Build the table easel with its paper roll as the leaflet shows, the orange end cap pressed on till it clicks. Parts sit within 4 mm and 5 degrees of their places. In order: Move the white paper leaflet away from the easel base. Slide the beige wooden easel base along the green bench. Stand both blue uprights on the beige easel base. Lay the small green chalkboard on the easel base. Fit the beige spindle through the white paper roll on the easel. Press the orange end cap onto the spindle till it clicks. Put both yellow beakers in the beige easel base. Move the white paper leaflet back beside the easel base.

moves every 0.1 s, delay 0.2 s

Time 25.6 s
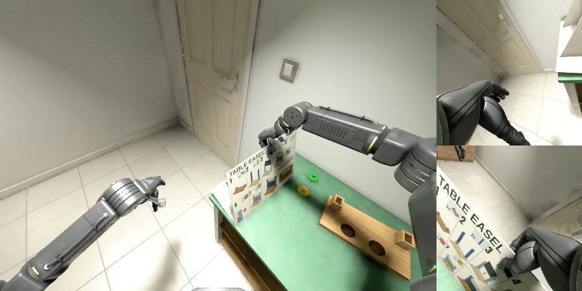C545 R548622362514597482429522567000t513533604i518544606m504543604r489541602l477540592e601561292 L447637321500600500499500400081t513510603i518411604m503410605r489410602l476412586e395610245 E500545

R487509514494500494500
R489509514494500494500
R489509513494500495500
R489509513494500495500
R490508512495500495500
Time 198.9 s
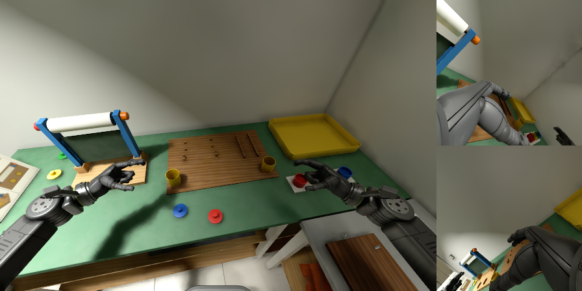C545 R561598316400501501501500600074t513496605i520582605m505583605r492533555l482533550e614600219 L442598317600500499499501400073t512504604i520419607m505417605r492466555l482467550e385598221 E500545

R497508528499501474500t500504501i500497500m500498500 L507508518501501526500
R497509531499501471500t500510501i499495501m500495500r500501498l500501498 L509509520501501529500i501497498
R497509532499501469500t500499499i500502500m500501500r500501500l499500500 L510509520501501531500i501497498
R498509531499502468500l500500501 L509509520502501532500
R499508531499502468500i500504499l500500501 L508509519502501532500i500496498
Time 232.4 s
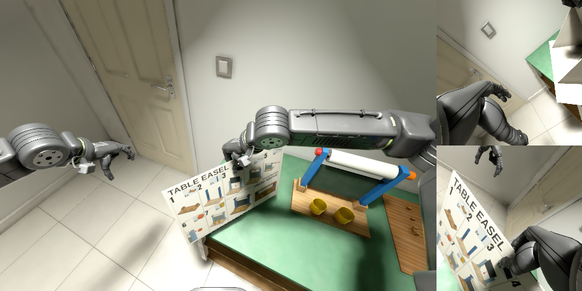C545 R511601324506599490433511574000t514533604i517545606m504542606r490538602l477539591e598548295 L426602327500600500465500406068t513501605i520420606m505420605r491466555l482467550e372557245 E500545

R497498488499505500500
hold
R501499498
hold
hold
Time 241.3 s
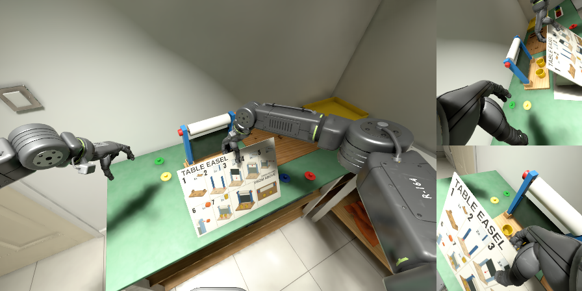C545 R514623353515590460438540568045t513510604i518568605m503568605r490568602l477571591e577560305 L426602327500600500465500406068t513501605i520420606m505420605r491466555l482467550e372557245 E500545

R496462514e485481505 Le500501503
R504460509500502500500
R518464497500506500500
R534471485500510500500
R545478476500512500500
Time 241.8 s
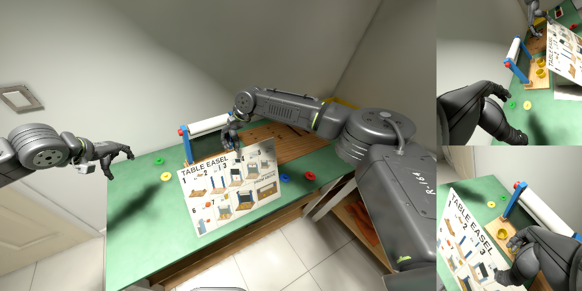C545 R514611357514590460439540568045t513510604i518568605m503568605r490568602l477571591e575555306 L426602327500600500465500406068t513501605i520420606m505420605r491466555l482467550e372557245 E500545

R550484470500513500500
R550487468500513500500
R546489470499512500500
R539491474499511500500e537492473
R529494481499508500500
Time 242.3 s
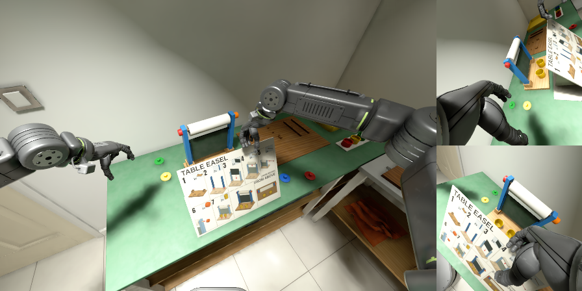C545 R530603348507591459451539578045t513510604i518568605m503568605r490568602l477571591e592549298 L426601327500600500465500406068t513501605i520420606m505420605r491466555l482467550e372557245 E500545

hold
hold
hold
hold
hold
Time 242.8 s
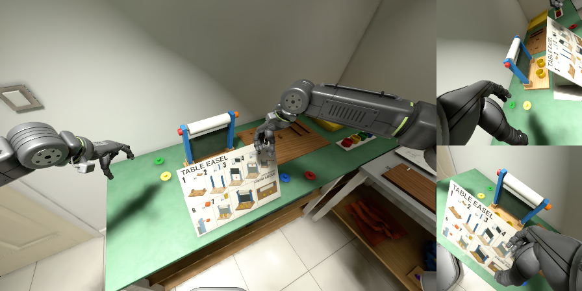C545 R539601342504591458458540581045t513510604i518568605m503568605r490568602l477571591e603547291 L426601327500600500465500406068t513501605i520420606m505420605r491466555l482467550e372557245 E500545

R501499498
hold
hold
hold
hold
hold
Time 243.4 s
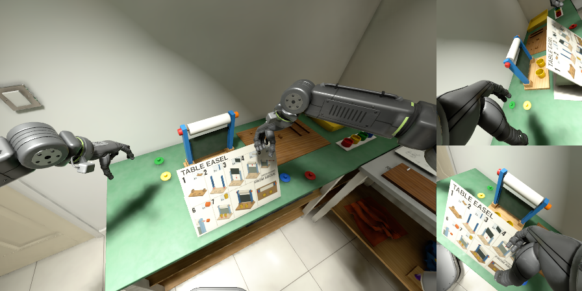C545 R539601342504590457458540581045t513510604i518568605m503568605r490568602l477571591e603547291 L426601327500600500465500406068t513501605i520420606m505420605r491466555l482467550e372557245 E500545

hold
hold
hold
hold
hold
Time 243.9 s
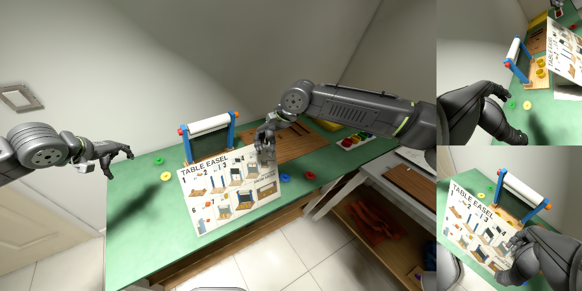C545 R539601342504590457458540581045t513510604i518568605m503568605r490568602l477571591e603547291 L426601327500600500465500406068t513501605i520420606m505420605r491466555l482467550e372557245 E500545

done
